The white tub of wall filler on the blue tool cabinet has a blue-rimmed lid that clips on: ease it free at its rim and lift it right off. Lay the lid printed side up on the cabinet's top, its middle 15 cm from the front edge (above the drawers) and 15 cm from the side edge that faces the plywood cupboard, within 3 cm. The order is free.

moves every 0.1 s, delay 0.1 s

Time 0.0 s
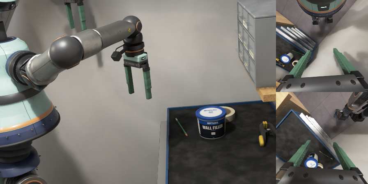C521 R485625564501600501435500576080e442566507 L427578649501600500435501576080e363534676

hold
R500502500 L500502500
R500507500e500507500 L500507500e500507500
R500515500e500515500 L500515500e500516500
R500521500e500521500 L500521500e500521500
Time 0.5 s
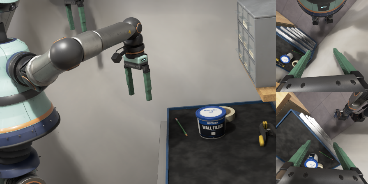C521 R485627564501600501435500576080e442567506 L427581649501600500435501576080e363535676

R500525500e500522500 L500525500e500522502
R500525500e500522500 L500525500e500522502
R500523500e500522500 L500523500e500521501
R500521500e500521500 L500521500e500520500
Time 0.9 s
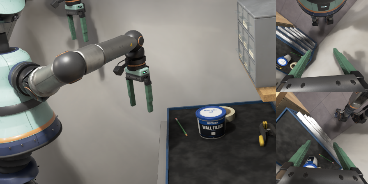C521 R486638564501600501435500576080e442577506 L427591649501600500435501576080e363544677

R500520500e500520500 L500520500e500520500
R500519500e500520500 L500519500e500520499
R500519500e500520500 L500519500e500520499
R500519500e500520500 L500520500e500521499
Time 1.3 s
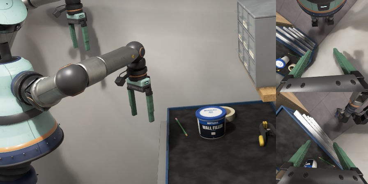C521 R485647564501600501435500576080e442586506 L427600649501600500435501576080e363553677

R500521500e500521500 L500521500e500521500
R500520500e500521500 L500519500e500521500
R500514500e499519500 L500514500e500519498
R500507500e499511500 L500508500e500512498
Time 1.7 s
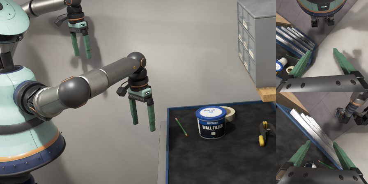C521 R485655564501600501435500576080e442595506 L427609649501600500435501576080e362562677

hold
hold
hold
hold
R504499503502504497500 L511505493496496499500e511508503
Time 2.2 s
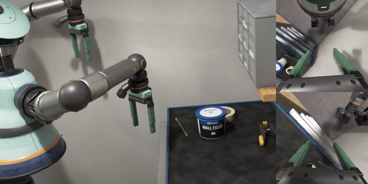C521 R485656564501600501435500576080e442598507 L427610649501600500435501576080e363565676

R508498506505509494500 L522510484492492499500e520514503
R511498509507512492500 L531514479490489498500e526518501
R512497510508513491500 L535515476488487497500e527522501
R512497510508513490500 L537516476487486497500e528526501
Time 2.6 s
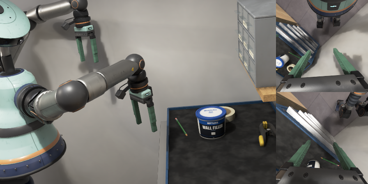C521 R488655566508599507444499583080e440597505 L436613644503599491428509569080e370570677

R512497510509513490493 L537517477487486497500e526526500
R513497510510513490500 L538518478487486497500e524524498
R513497511510512490490 L538518479487486497500e523526498
R513497511511512491500 L539518480487486497500
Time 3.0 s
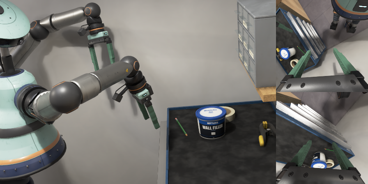C521 R493654571525595517461493592073e436597503 L452621635512596473416524549080e381581677

R513498511512512491493 L538518481487487497500
R513498510512511491500 L538518482487487497500
R512498510512510491493 L538519485487486497500
R513498511513510491500 L537519487487486497500
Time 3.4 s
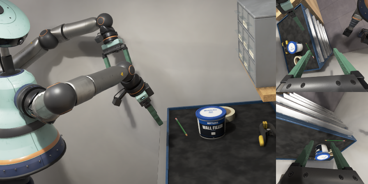C521 R499653576541587528476481595060e433596502 L470628627523588458410535525080e390592674

R513499511514509492493 L535519488488486497500
R513500511515508492500 L534519490488486497500
R513500510516508492493 L533519491487486497500
R513499511516506493500 L532518493487487497500e506520495
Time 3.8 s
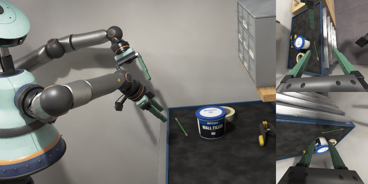C521 R505652581555574539486462592046e430597500 L486637622536578449409541498080e396602672

R514500511517505493493 L531518495487486497500e507521496
R514501511517504494500 L529518497488486497500
R513501512518502495500 L528519499487486497500
R513501511518501495500 L526518501487486497500
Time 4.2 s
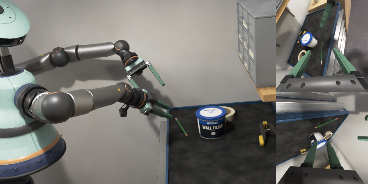C521 R510652586564557551489441580032e431602499 L499645621551565444414542471080e399612670

R513502511519499496500 L525517503487486497500
R513503510518497498500 L522516505488487497500
R513504510518496499500 L520517507488486497500
R512504510517495500500 L518517509487486497500
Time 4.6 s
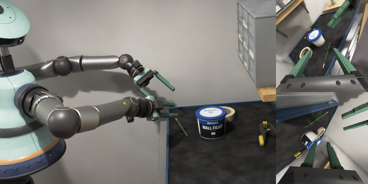C521 R516653591565538566485422560032e434614497 L510652622565551444425538447080e400622669

R511505510517493501500 L516516511487486497500
R511506509516492503500 L514515513487486498500
R511505508515491504500 L512514514488487498500
R510506508515490506500 L509514515487487497500
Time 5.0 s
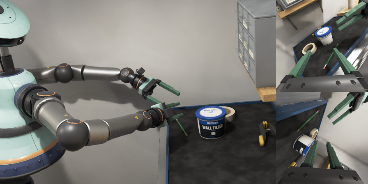C521 R521655595557521579482409537032e439623498 L517659628579537451440529425080e400631671

R509506508514489506500 L507514517487486497500
R509506508512488507500 L505513519488486498500
R509506507512488508500 L503513519488487498500
R507506506510489508500 L501512519488488498500
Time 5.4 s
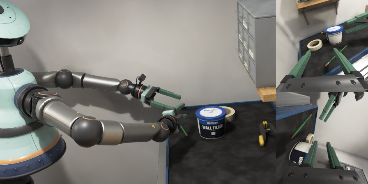C521 R525657599541509591488402515032e448625504 L520665635589525462458515411080e398638674

R506505505508490507500 L499509516490489498500
R504503504506492505500 L498506514493491498500
R503503503504495504500 L499505510495494499500
R501502501502497502500 L499504506497497500500
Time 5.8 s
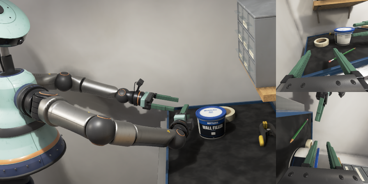C521 R527660601526501596498400501032e456628511 L519669642595517474474503404080e396642678

R500500500500499501500
hold
hold
hold
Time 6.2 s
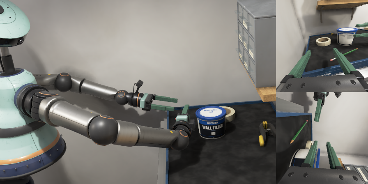C521 R528660601524500597500400500032e457629512 L519670644596516477476500403080e395643678

hold
L501499499
hold
hold
hold
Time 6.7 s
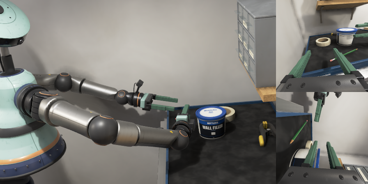C521 R528660601524500597500400500032e457629512 L519670644596516476476500403080e396643678

R510504505500500500494 L500502500
R519506509500500500492 L500503500
R517505506 L500505500
R511502500 L500505500
